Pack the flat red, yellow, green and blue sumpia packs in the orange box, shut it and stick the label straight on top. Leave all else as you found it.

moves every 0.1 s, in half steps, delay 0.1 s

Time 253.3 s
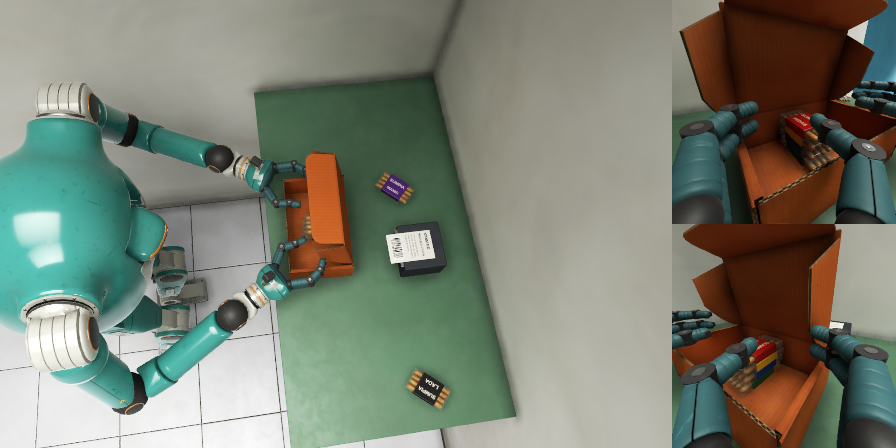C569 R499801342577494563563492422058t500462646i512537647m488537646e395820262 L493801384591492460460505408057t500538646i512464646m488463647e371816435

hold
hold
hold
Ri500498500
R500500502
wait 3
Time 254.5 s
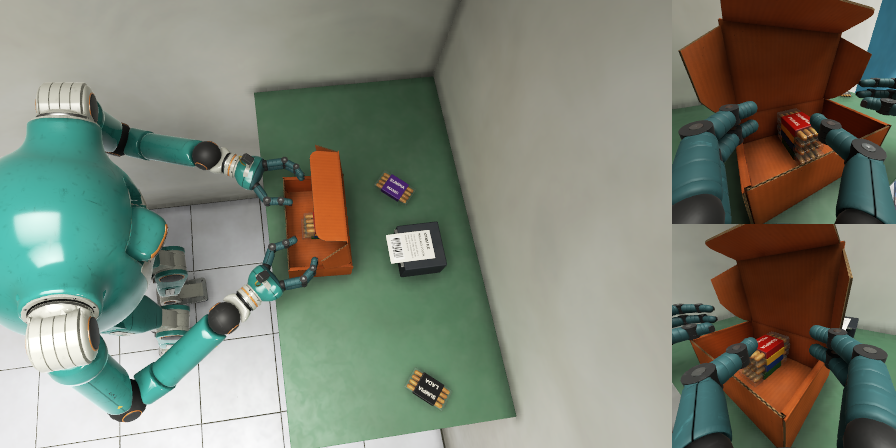C569 R493796341573506568569496427057t500462646i512536647m488537646e395819259 L487795383593505465465503407058t500538646i512463646m488463647e366818428

R481440481488482529500e577462442 L507430514502502536500e601490524
R491436483486484531500 L509434515504506536500e624472545
R503430486484490531500 L509434517506508536500
R519426489482494531500 L511436519506510536500
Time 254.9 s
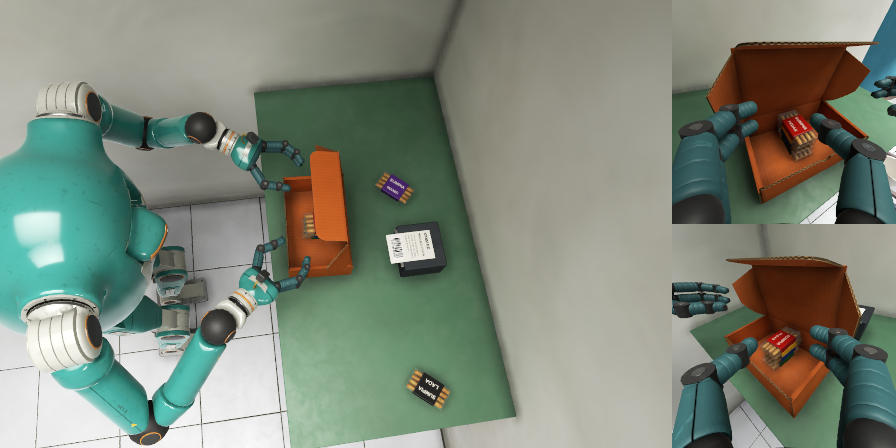C569 R489783337560528575577506436058t500462646i512536647m488537646e411811247 L487780386588530463462496407058t500538646i512463646m488463647e385816432

R532422494480498529500 L519432525506510536500
R540428494478502529500 L526430528506508536500
R544438497478504529500 L530434528508508537500
R546450499476504529500 L535446522510510535500e594392534
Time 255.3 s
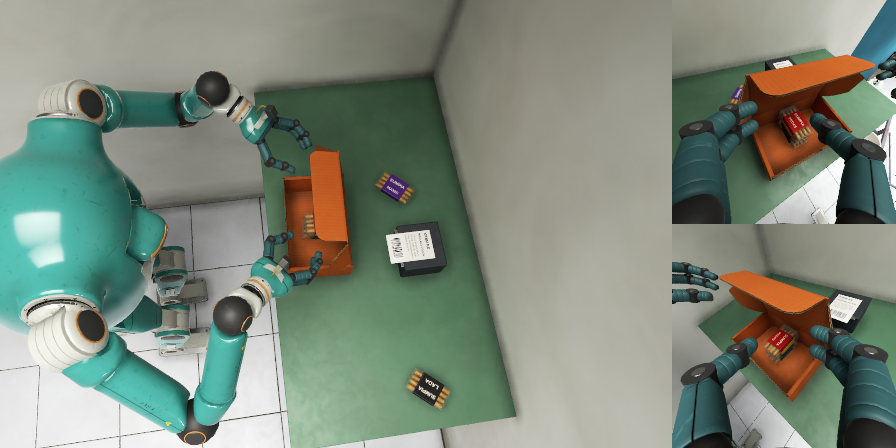C569 R496767335551551569575514435058t500462646i512537647m488537646e440794248 L491766391574554459458489410058t500538646i512463646m488463647e415800441

R548470505476504529500 L541468514510512535500e566392540
R549490513478506529500 L548490507508514533500e548404533
R551504521478506527500 L554510497508514531500e541424512
R549512525481506523500 L555524489508514527500e536438500
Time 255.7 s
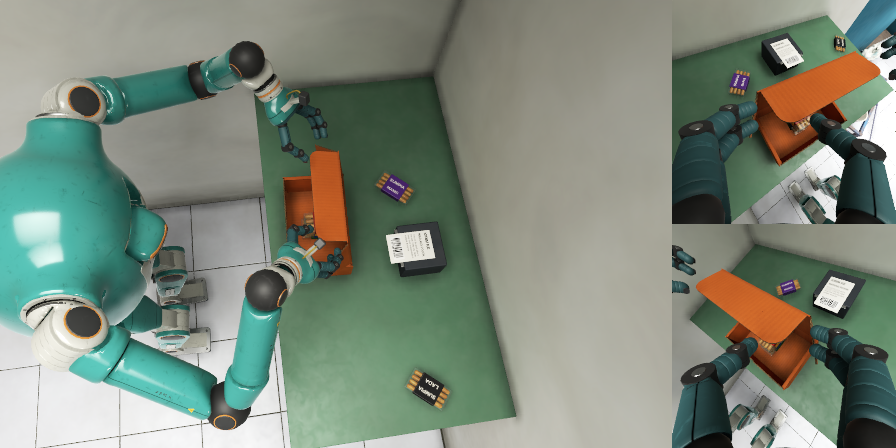C569 R506763336539572557569518430058t500462646i512537647m488537646e459775255 L501761394553573457453484413058t500538646i512463646m488463647e431777448

R533508518489504513500 L537516490505510516500e524458497
R516506509496502506500 L518508495
hold
L500498500500500500500
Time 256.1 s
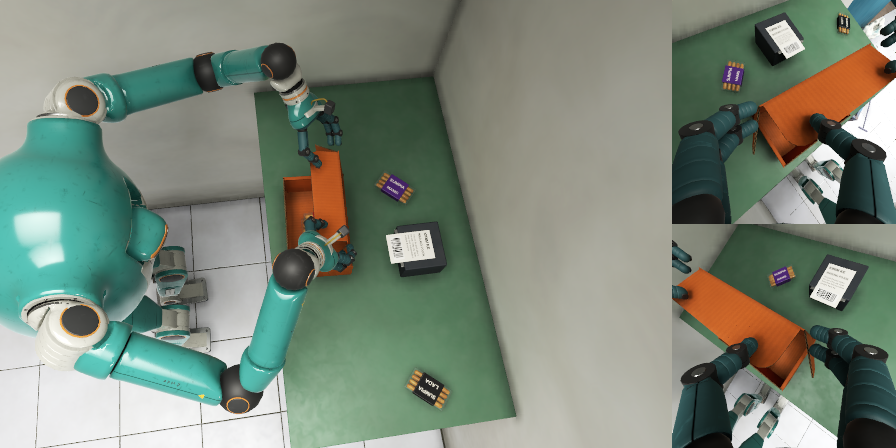C569 R512764339533580550565519427058t500462646i512537647m488537646e465769263 L507764392542580457449482416058t500538646i512463646m488463647e437768448

hold
hold
R508506498508494506500 L510504503490506503500
R514514497515488511500 L520508505482514507500
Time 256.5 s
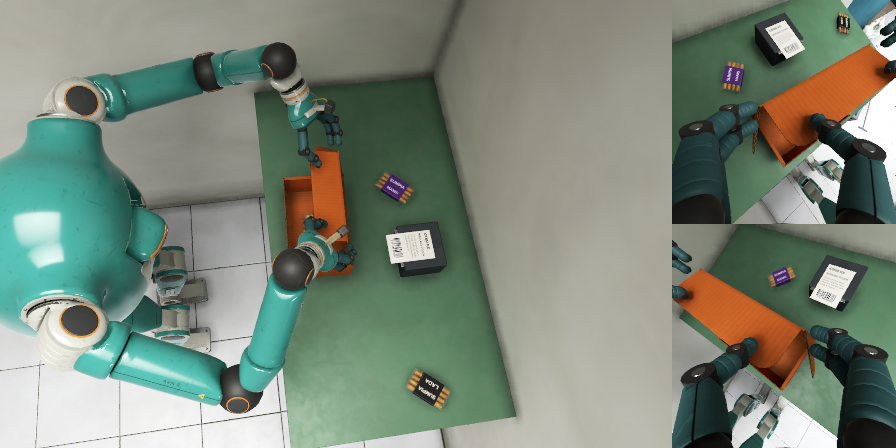C569 R513765339531579553566521428058t500462646i512537647m488537646e465769263 L508764392540579454448478417058t500538646i512463646m488463647e437768447

R512522497518484507500 L518514505482520505500
R506522496516480501500 L508516504484522499500
R498524496514480495500 L498522504488522493500
R494526496511482491500 L494526504491520487500
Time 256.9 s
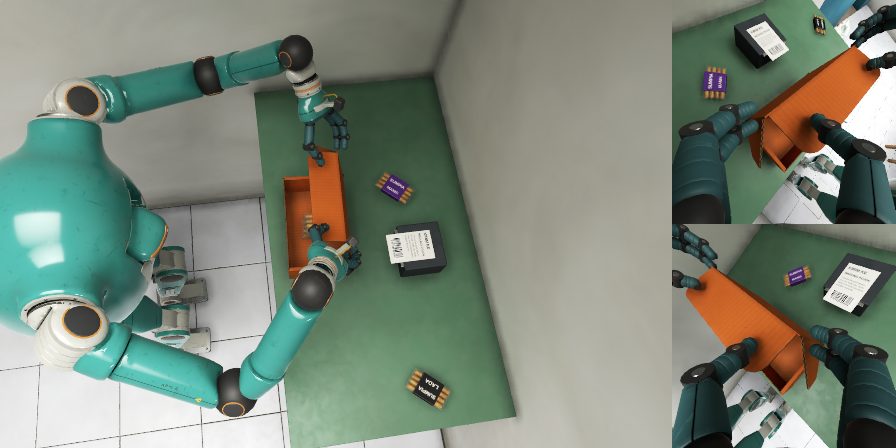C569 R514769339522573564573531440058t500461646i512537647m488537646e462774261 L510767393532574440437469428058t500538646i512463646m488463647e436770446

R496526498505486490500 L496526502497514490500
R498524500498492494500t500501500 L498526500502508494500
R498518502496496496500t500502500 L498518498
R498512502 L498512498502502498500
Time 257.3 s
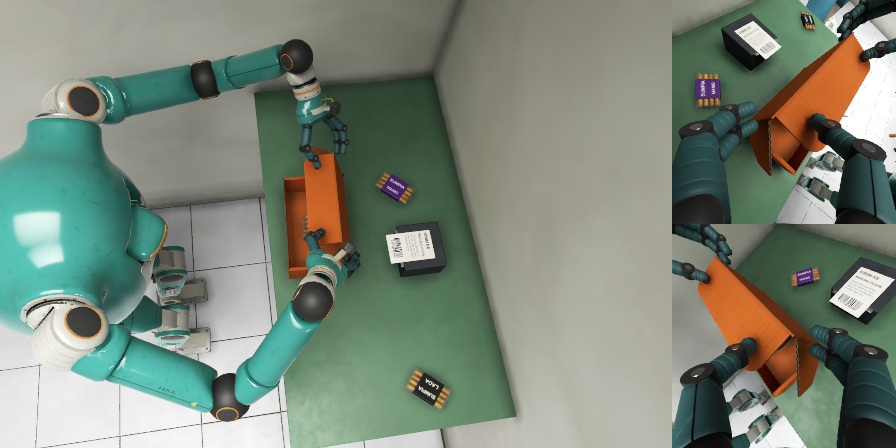C569 R513774339520570568580528447059t500461646i512537647m488537646e459779259 L509772393531570436429472435058t500538646i512463646m488463647e433775447

R500506500
hold
hold
Rt500502499
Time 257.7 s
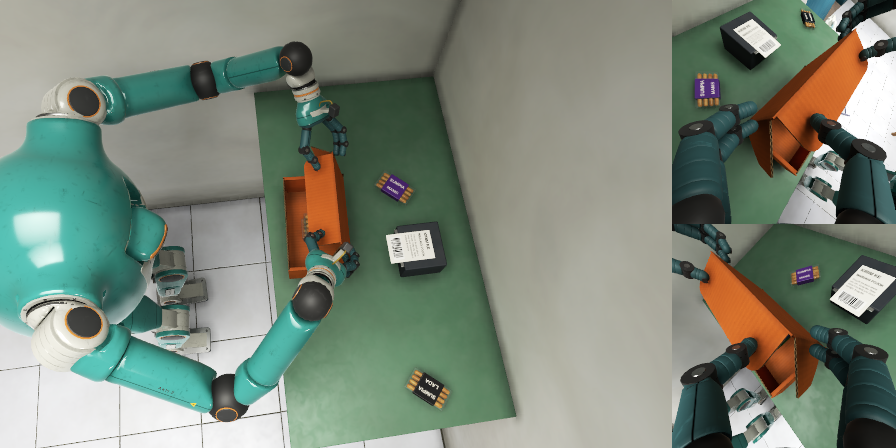C569 R513775339520571568581527447058t500461646i512537647m488537646e458780259 L509773393531571436428473436058t500538646i512463646m488463647e433776447

L500502500500500502500t500500499
R498504504500502506500 L496506500500498506500
R494508506499502514500 L492512498499496512500
R491510510497502516500t500502500 L492516496499496514500
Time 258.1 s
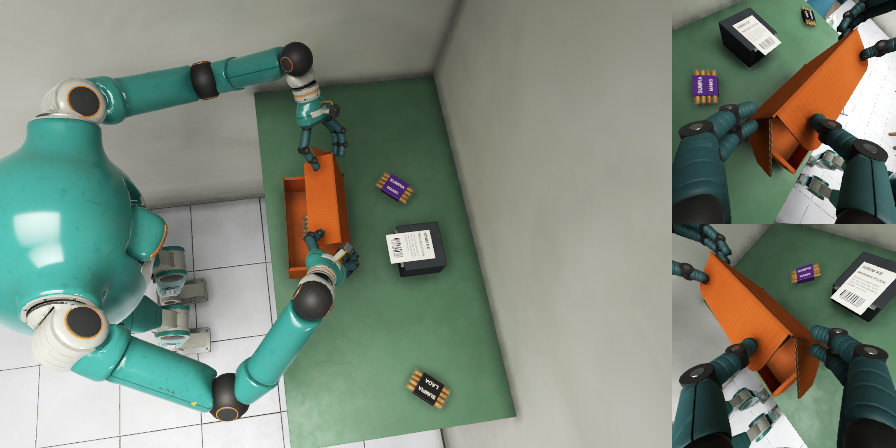C569 R512775339518571568579530447058t500462645i512537647m488537646e459779259 L508774393529571436430470435058t500538645i512463646m488463647e433776447

R493508512495502516500 L494516494501498516500t500501500
R497506512493500512500 L497512490503500514500
R499506512494498508500t500500501 L501508486505502510500t500501501
R499506510496496506500t500499501 L501508486506502508500
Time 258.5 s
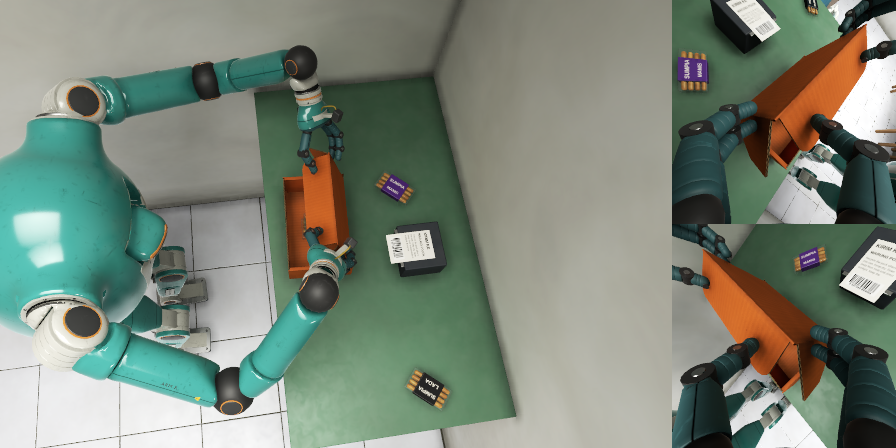C569 R511777341512575565575536445057t500463645i512537647m488538646e461778262 L507777391522575438434464434059t500539645i512463646m488462647e434775446

R500504508498498504500t500499501 L503506490502502504500m500502500
Rt500499500m500498501 L502504492500502502500m500503500
R500502506t500499500m500497501 Lm500504500
Rm500496501
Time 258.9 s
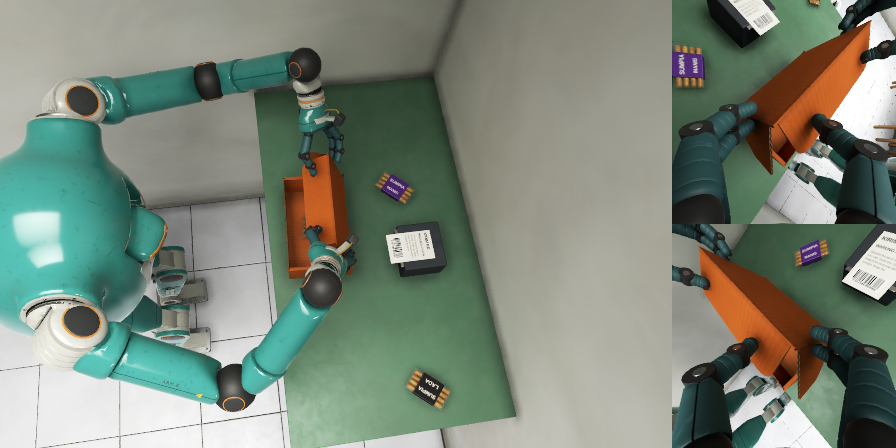C569 R511777342509577563575536445059t500462646i512537647m488540646e462776264 L507777390519577439435463434060t500539645i512463646m488460646e436773445

L500504494t500499500m500505500
Rm500495501
Rm500494501 Lm500506500
R500502504502498500500m500494500 Lt500498501m500507501
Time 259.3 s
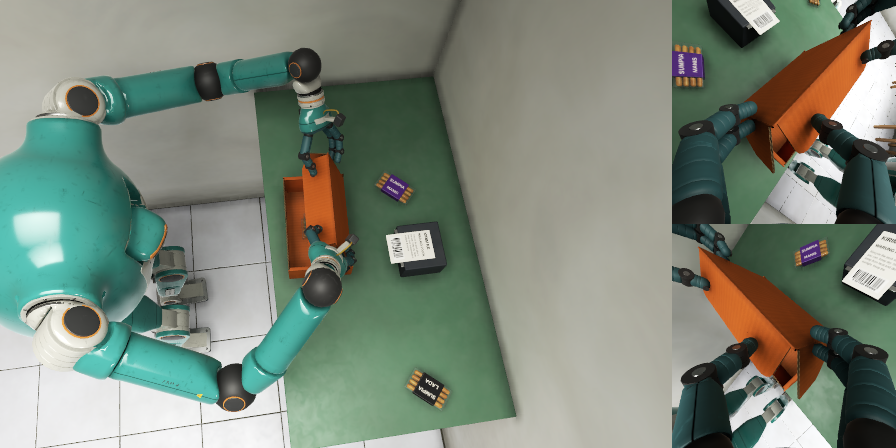C569 R511777342509577563575536444059t500462646i512537647m488540647e462776264 L507777390519577439435463434060t500539645i512463646m488460646e436773445

Rm500494500
Rm500494500
Rm500493500 Lm500508500
Lt500498500
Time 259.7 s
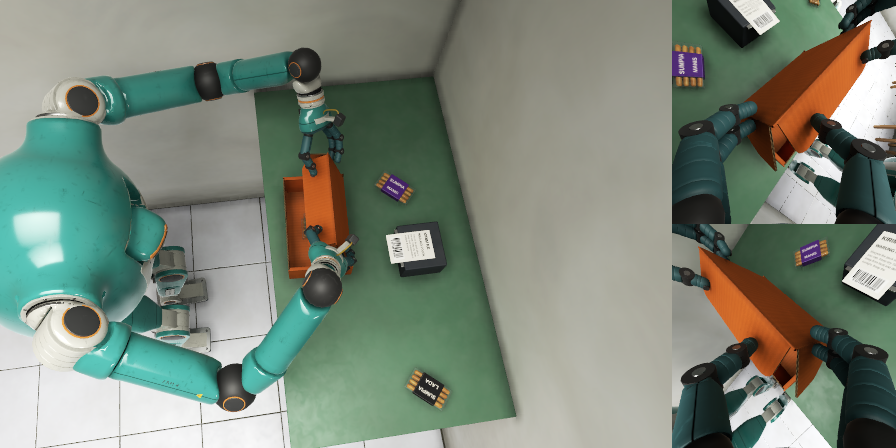C569 R511777342509577563575536445059t500462646i512537647m488539647e462776264 L506777390519577439435463433060t500539646i512463646m488461647e436773445

Lm500508500
Rm500493500 Lm500509500e503514484
Lt500498499e508526462
Rm500492500 Le511532451
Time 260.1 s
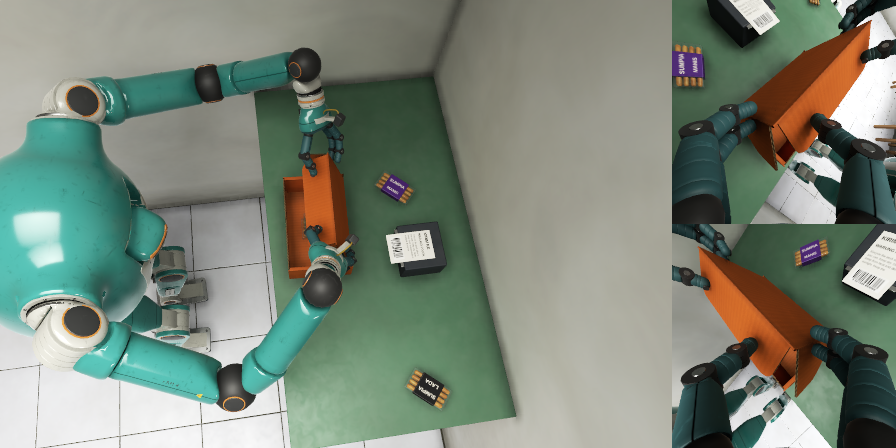C569 R511777342509577563575536445059t500462646i512537647m488539647e462776264 L507777391519577439435463434059t500539646i512463646m488461647e437776441

Rm500492499 Le511530447
Lm500510499e511528443
Le511522449
hold
